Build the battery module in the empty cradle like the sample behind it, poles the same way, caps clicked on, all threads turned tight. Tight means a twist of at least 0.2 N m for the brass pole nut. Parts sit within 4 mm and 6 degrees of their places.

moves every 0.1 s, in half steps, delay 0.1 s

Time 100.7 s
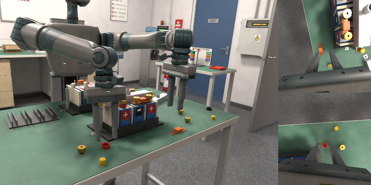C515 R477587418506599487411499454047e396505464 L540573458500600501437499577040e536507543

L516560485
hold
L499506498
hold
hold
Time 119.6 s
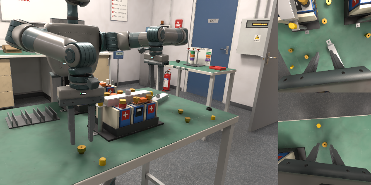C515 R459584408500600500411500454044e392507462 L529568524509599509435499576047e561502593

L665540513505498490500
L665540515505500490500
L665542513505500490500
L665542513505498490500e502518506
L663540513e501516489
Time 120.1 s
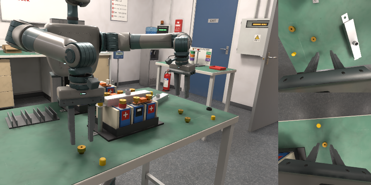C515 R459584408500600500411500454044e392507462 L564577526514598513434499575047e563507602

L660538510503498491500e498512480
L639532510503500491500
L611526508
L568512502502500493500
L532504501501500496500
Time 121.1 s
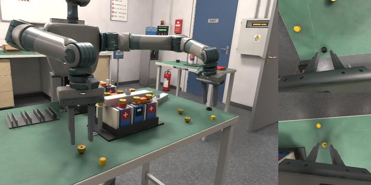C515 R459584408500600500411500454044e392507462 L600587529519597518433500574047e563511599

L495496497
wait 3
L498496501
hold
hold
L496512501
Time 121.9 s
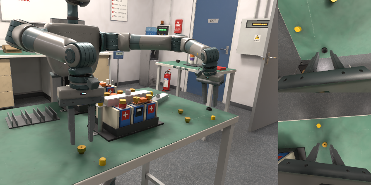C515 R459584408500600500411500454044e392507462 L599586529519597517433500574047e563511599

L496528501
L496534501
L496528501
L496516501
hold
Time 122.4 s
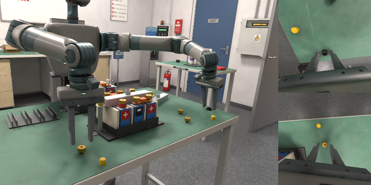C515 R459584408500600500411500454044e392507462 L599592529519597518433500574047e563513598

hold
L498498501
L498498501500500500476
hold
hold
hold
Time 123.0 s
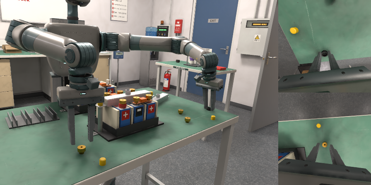C515 R459584408500600500411500454044e392507462 L599593528519597518433500574028e563513598

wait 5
L497496503
hold
hold
hold
L486482502
L468466504
L427454507
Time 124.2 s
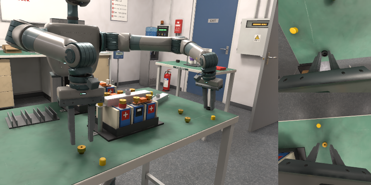C515 R459584408500600500411500454044e392507462 L598592529519597518433500574028e563513599

L389450513
L358452516
L344452516
L338452518e499478504
L336452518e498476492
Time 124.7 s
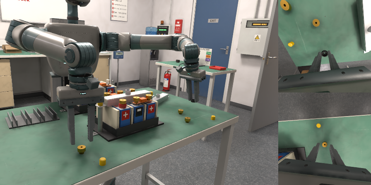C515 R458584408500600500411500454044e392507462 L574582531520596517433501574028e564510605

L334452519e496474480
L334452517e494474466
L336450516
L336448516
L336448516
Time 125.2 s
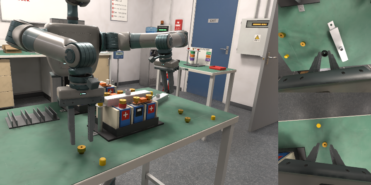C515 R458584408500600500411500454044e393507462 L541572535520596517433501574028e563504602

L336448516
L336450518e472458408
L336450516e463448398
L334452517e451442387
L332454518e441440380
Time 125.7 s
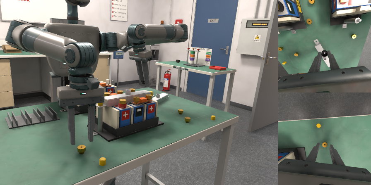C515 R459584408500600500411500454044e393507462 L508562538520597517433501574028e558496585

L332462518e428444371
L329468516e411442366
L327478517
L328484519
L336492518
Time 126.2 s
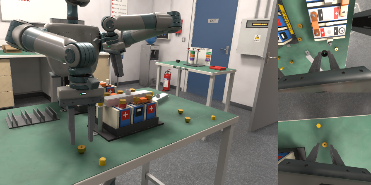C515 R458584408500600500411500454044e393507462 L474555541520596517433501574028e542483559

L350498516
L385506514
L421514509e436496446
L458514506
hold
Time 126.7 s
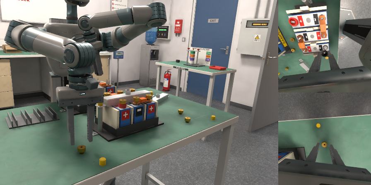C515 R458584408500600500411500454044e393507462 L449556544520596518433500574028e519476537

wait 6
L501500502
hold
hold
L499502502
L499506502
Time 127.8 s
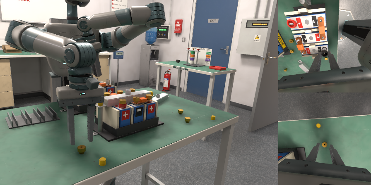C515 R458584408500600500411500454044e392507462 L448557544519597518433500574028e517477536

L499510502
L499510502
L499510502
L499512502
L501512502
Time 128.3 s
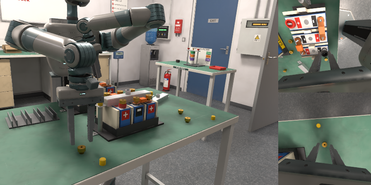C515 R458584408500600500411500454044e392507462 L447559544519597518433500574028e517478535

L501512502
L501512502
L499512502
L499512502
L499512502
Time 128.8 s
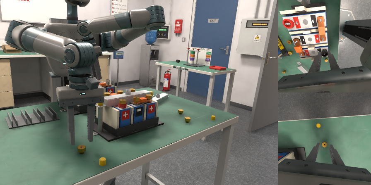C515 R458584408500600500411500454044e392507462 L448562544519597518433500574028e517480534

L499510502
L499508502
L499506502
hold
L499502502500500500510
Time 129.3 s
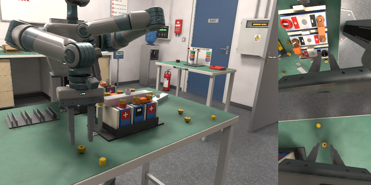C515 R458584408500600500411500454044e392507462 L447564544519597518433500574028e517482533

L501500502500500500509
hold
hold
L499500502
hold
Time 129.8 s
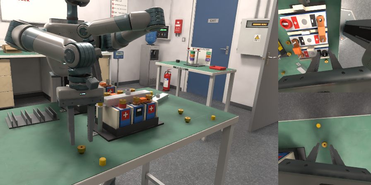C515 R458584408500600500411500454044e392507462 L448565544519596518433500574038e517482533

hold
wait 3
L504478501498496501500
L512456498498492501500
L531436491499482502500
L550434487499472502507
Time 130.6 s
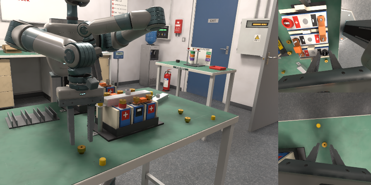C515 R458584407500600500411500454044e392507462 L448562544519597518432500573037e518480535

L571448480497460503500
L585468476495452504500
L601492469492442502500e598518604
L614512463492434502500e601532612
L624528460492430502500e596544615
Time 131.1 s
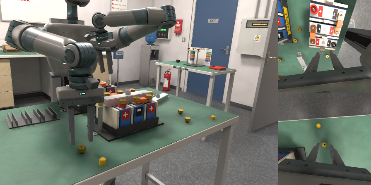C515 R458584408500600500411500454044e392507462 L462553539511598519414499551044e535478552

L628538459492428502500
L630544459490428501500
L629546457489428497500
L629546457489428497500
L629546457490428495500
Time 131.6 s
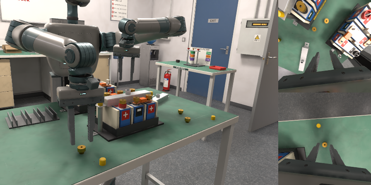C515 R459584408500600500411500454044e392507462 L489560530499599516400499501044e553488576

L631546456490428495500e531538568
L631546456492428494500e523532556
L632546454492428494500e518530545
L632546454491428492500e515532535
L632546454491428492500e511530522
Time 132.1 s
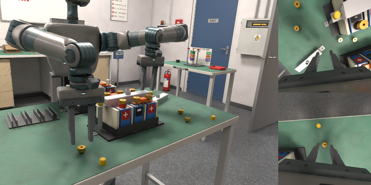C515 R459584408500600500411500454044e392507462 L517570521494599509413499451044e560496590

L633546456491428490500e507528508
L633544456493426490500e504526499
L629544457495428489500e500524487
L612536462495438491500e498520480
L589528469495452491500e497516476
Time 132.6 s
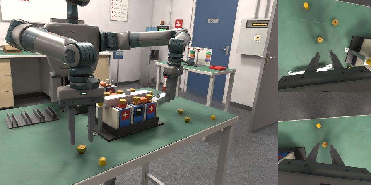C515 R459584408500600500411500454044e392507462 L545580512496600502449500414044e561502594

L552516480496470493500e497506482
Le497504484
hold
L498496499499500498500
hold
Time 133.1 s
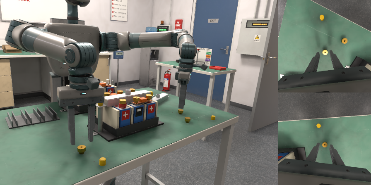C515 R459584408500600500411500454044e392507462 L557584508500600500470500405044e561503593

hold
L496512499
L496524499500502500500
L496530501
L496526501
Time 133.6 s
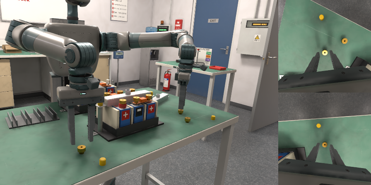C515 R459584408500600500411500454044e392507462 L557586508500600500470500405044e561504592

L496516501
hold
hold
L498498501
L498498501500500500465
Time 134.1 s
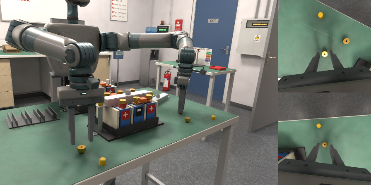C515 R459584408500600500411500454044e392507462 L557590508500600500469500405044e561506592

hold
L496498501
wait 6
L496498501
hold
hold
L486482502
L470464505
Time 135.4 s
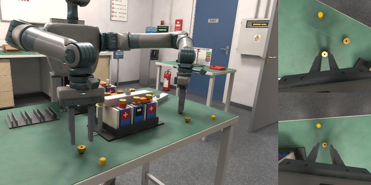C515 R459584408500600500411500454044e392507462 L556590508500600500469500405025e561506591

L432446510
L397438519
L367436524
L353436526e490462480
L345438526e487460471
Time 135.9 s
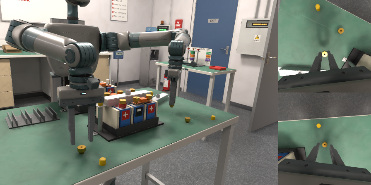C515 R458584408500600500411500454044e392507462 L542581510501600500469500405025e561501593

L343436527e481454460
L343436527
L343436527
L343438527
L343438527
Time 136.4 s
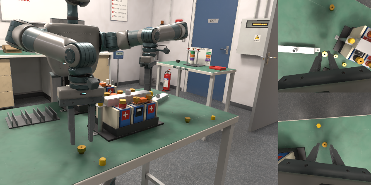C515 R458584408500600500411500454044e393507462 L511568515501600500469500405025e557492586

L341440527e448436418
L343440527
L349446525
L363458523
L395480519
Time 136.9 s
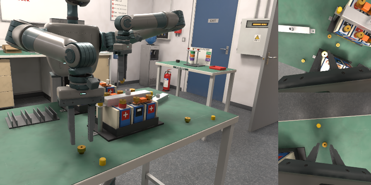C515 R458584408500600500411500454044e393507462 L479556521501600500469500405025e547479570

L429500513
L462508507
hold
hold
hold
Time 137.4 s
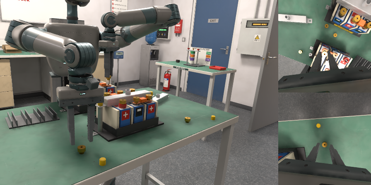C515 R458584408500600500411500454044e393507462 L465555523500600500469500405025e539474560

hold
L499500502
L501504502500498500500
L501508502
L501510502
L499512502
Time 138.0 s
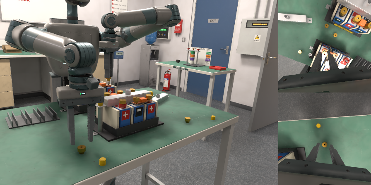C515 R458584408500600500411500454044e392507462 L465556523500600500470500405025e540475560

L499512502
L499512502
L499510502
L499510502
L499510502
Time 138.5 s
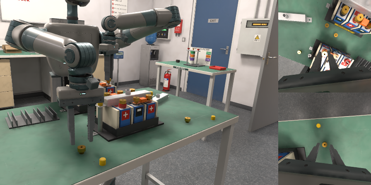C515 R458584408500600500411500454044e392507462 L465558523500600500470500405025e540476560

L498508501
hold
hold
L498498501
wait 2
L498498501500548500500e504510499
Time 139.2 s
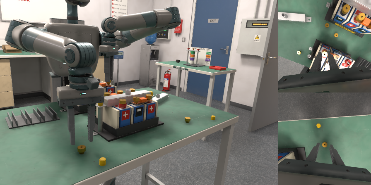C515 R458584408500600500411500454044e392507462 L465560523500600500470500405025e540478559

L498498501500596500500
L496498501498634501500
L496498501498644501500
L496498501498646501500e505536490
L496498501500646500500
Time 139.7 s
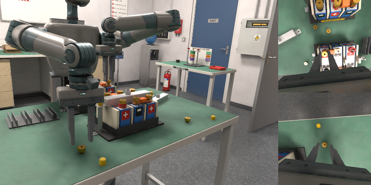C515 R458584408500600500411500454044e392507462 L465560523500600500420500440025e541482558

L496498501500648500500
L496498501500648500500
L496498501500648500500e508540491
L496498501500648500500
L496498501500648500500e504532493
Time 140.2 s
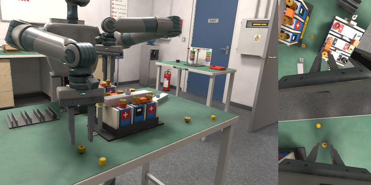C515 R458584408500600500411500454044e392507462 L465560523500600500409500541025e542489556

L497498503500648500500
L497498503500648500500
L497498503500648500500e504536493
L497498503500648500500
L497498503500646500500e505534494
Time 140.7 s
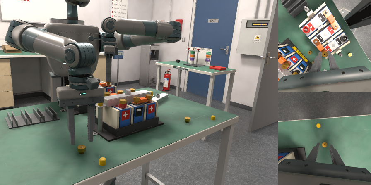C515 R458584408500600500411500454044e392507462 L465560523500600500492500600025e543496554

L497498503500646500500
L497498503500648500500e503532495
L499498502500648500500
L499498502500648500500
L499498502500648500500e501532496
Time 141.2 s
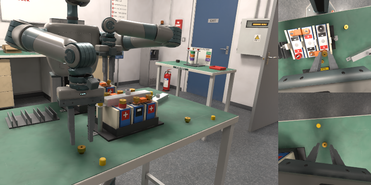C515 R458584408500600500411500454044e392507462 L465560523500600500583500555025e543502553

L499498502500648500500
L499498502500648500500
L499498502500648500500e498532494
L499498502500642500510
L499498502500572500500e502484506
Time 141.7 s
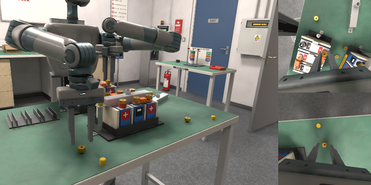C515 R458584408500600500411500454044e392507462 L465560523500600500589500454025e543509551

L496498501500480500500e503462510
L498498501500400500500
L498498501500366500500
L498498501500356500500e500468508
L498498501500354500500
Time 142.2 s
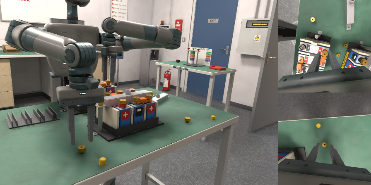C515 R458584408500600500411500454044e392507462 L465560523500600500592500461035e543504552

L498498501500354500500
L499498502500354500500
L499498502500354500500e500472508
L499498502500354500500
L498498501500354500500
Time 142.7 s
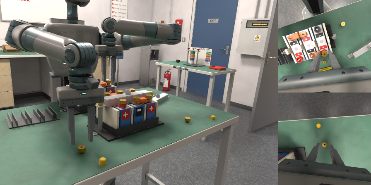C515 R458584408500600500411500454044e392507462 L465560523500600500579500561035e543497554

L496498501500354500500e500472508
L498498501500354500500
L499498502498354501500
L499498502498354501500e497468511
L499498502498354501500
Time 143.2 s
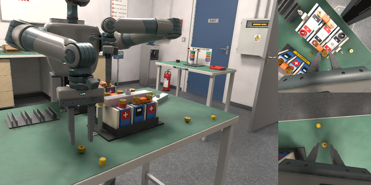C515 R458584408500600500411500454044e392507462 L465560523500600500486500599035e542490555

L498498501500354500500
L496498501500354500500e494468506
L498498501500354500500
L499498502500354500500
L499498502500354500500e492468509
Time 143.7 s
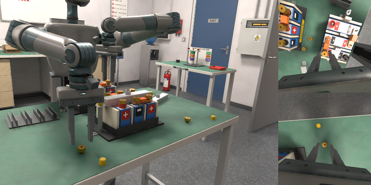C515 R458584408500600500411500454044e392507462 L465560523500600500407500536035e541483557

L499498502500352500500
L498498501500348500500
L498498501500346500500e488464508
L498498501500346500500
L499498502500348500500
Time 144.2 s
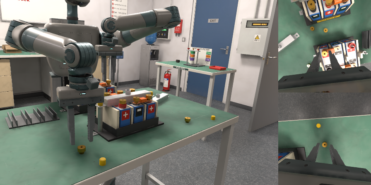C515 R458584408500600500411500454044e392507462 L465560523500600500424500435035e539476559

L499498502500350500500e484460509
L499498502500386500500
L499498502499434498500
hold
hold
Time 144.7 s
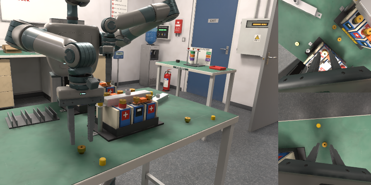C515 R458584408500600500411500454044e393507462 L465560523500600500506500400035e536468561

L498498501
hold
L498498501500518500465
L498498501500564500500
L499500502500610500500
L499500502500640500500
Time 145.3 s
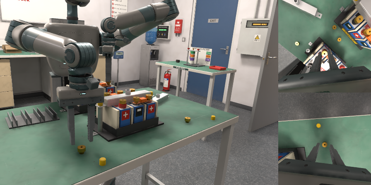C515 R458584408500600500411500454044e393507462 L465560523500600500498500400025e536468561

L499500502500650500500e518546490
L498500501500652500500
L498500501500652500500
L498500501500652500500e514542492
L498500501500652500500
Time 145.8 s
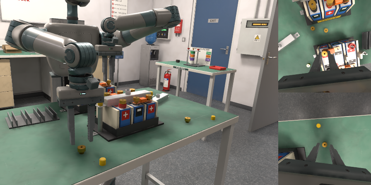C515 R458584408500600500411500454044e392507462 L465560523500600500412500452025e540477559

L498500501500650500500
L498500501500648500500e510542491
L498500501500646500500
L496500501500646500500e508538491
L496500501500646500500
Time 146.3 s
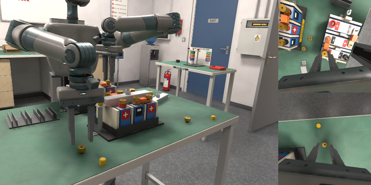C515 R458584408500600500411500454044e393507462 L465560523500600500416500554025e542485557

L496498501500646500500e506534492
L496498501500646500500
L496498501500646500500
L496498501500646500500e506536494
L497498503500646500500
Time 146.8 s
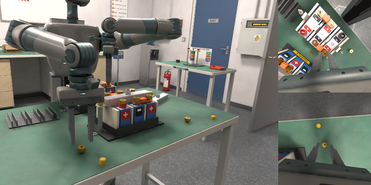C515 R458584408500600500411500454044e392507462 L465560523500600500506500600025e543492555

L497498503500646500500e505534494
L497498503500646500500
L497498503500646500500e502534493
L497498503500646500500
L497498503502646499500e502530493
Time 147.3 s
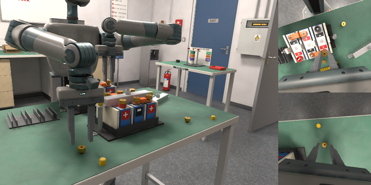C515 R458584408500600500411500454044e392507462 L465560523500600500590500544025e543499554

L497498503502646499500
L499498502502646499500
L499498502500646500500e501530496
L499498502500604500510
L499498502500516500500
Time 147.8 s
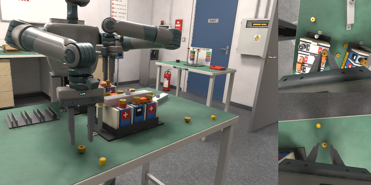C515 R458584408500600500411500454044e392507462 L465560523500600500583500444025e543505552

L499498502500428500500
L499500502500374500500
L499500502500358500500e503472510
L499498502500354500500
L498498501500354500500
